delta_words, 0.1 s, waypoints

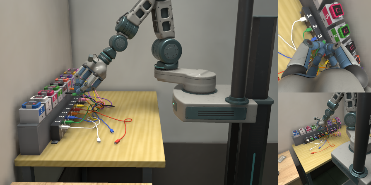R -259 325 1203, -65 73 -24, -36 -2 93, 8, tips 0 -17 158, 7 0 156, 0 11 157, -8 0 157. Base. Camera 479, 0 27 96, 100 0 0

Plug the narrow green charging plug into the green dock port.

R left 15 down 5 cw 12 close 8t500523486i468500475m500466474r532500475 B500500500
